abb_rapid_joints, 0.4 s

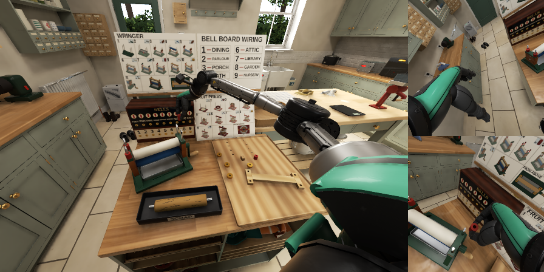R joints 83 47 -72 71 -94 59 -160, 642 -229 270, -4 31 -95, 99 14 0, 7, tips 16 31 124, 16 60 126, 6 45 63, -10 43 56, -22 42 51. L joints 7 120 24 105 113 -74 26, 419 337 505, 0 0 -100, -100 0 0, 96, tips 15 12 123, 21 -106 124, 4 -106 125, -13 -107 122, -28 -104 102. Torso joints 361. Base. Head -29 35. Camera 89 -44 574, 70 -40 -59, -49 -87 1
T_ROB_R: MoveAbsJ [83.1,46.7,-71.6,70.9,-93.5,59.3,-160.4], vmax, fine, tool0;
T_ROB_R: g_MoveTo 6.8;
T_ROB_R: Set_thumb [15.8,30.6,124.3];
T_ROB_R: Set_index [15.5,59.7,125.7];
T_ROB_R: Set_middle [6.3,45.2,62.6];
T_ROB_R: Set_ring [-10.5,43.0,56.2];
T_ROB_R: Set_little [-22.0,41.6,51.2];
T_ROB_L: MoveAbsJ [7.2,120.1,24.5,104.7,112.8,-74.3,25.9], vmax, fine, tool0;
T_ROB_L: g_MoveTo 96.0;
T_ROB_L: Set_thumb [15.0,12.0,123.1];
T_ROB_L: Set_index [21.1,-105.7,124.2];
T_ROB_L: Set_middle [4.0,-106.2,125.3];
T_ROB_L: Set_ring [-12.5,-106.9,121.5];
T_ROB_L: Set_little [-28.1,-104.4,102.2];
Set_torso [360.8];
Set_base [0.0,0.0,0.0];
Set_head [-29.3,34.9];

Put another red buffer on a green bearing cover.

T_ROB_R: MoveAbsJ [83.4,44.1,-72.7,70.1,-94.5,60.8,-158.1], vmax, fine, tool0;
T_ROB_R: g_MoveTo 0.0;
T_ROB_R: Set_thumb [17.2,44.8,120.2];
T_ROB_R: Set_index [17.8,44.5,120.5];
T_ROB_R: Set_middle [6.2,45.2,62.5];
T_ROB_R: Set_ring [-10.7,43.3,56.1];
T_ROB_R: Set_little [-21.4,41.0,51.2];
T_ROB_L: MoveAbsJ [7.2,120.2,24.5,104.8,112.8,-74.3,26.0], vmax, fine, tool0;
Set_base [0.1,-0.1,0.0];
